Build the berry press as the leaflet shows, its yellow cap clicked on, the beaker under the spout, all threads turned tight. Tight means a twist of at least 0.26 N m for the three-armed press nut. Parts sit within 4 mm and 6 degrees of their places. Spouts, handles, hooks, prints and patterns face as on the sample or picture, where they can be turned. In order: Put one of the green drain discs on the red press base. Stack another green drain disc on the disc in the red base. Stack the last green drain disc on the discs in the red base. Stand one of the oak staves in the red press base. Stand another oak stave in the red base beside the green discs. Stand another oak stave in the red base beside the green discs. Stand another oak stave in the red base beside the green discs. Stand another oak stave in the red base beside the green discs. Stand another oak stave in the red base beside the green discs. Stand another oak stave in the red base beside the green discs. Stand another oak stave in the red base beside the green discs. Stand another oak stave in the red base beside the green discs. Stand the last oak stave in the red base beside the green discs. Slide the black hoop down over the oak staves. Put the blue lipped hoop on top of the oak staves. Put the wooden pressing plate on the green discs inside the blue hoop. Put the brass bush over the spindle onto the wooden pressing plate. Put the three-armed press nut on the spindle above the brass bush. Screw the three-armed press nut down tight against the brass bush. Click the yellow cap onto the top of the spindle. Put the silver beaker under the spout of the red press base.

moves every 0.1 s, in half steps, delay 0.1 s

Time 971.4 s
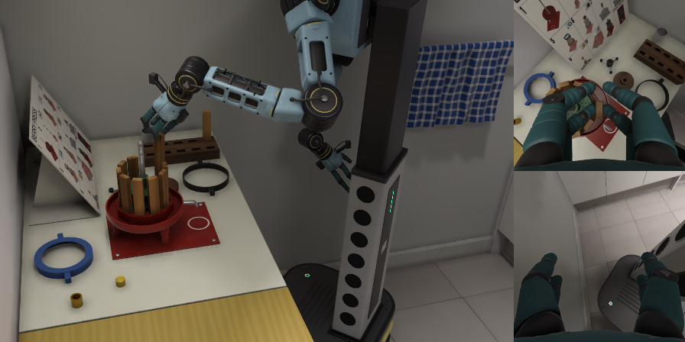C532 R586794715568572516509513401112t519434631i519566631m481566631r481434631e568682724 L437695602453582533560502580009t519512631i519487631m481489630r481511630e538662574

L502540496
hold
hold
hold
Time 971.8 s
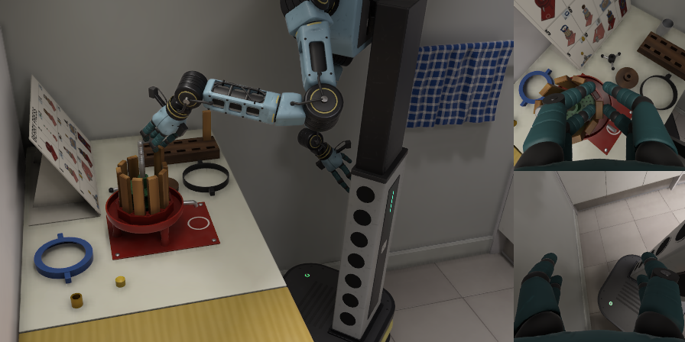C532 R586794715568572516509513401112t519434631i519566631m481566631r481434631e568683725 L437702600453582533561503579009t519512631i519487631m481489630r481511630e539662575

hold
hold
hold
L504498502
L503498505
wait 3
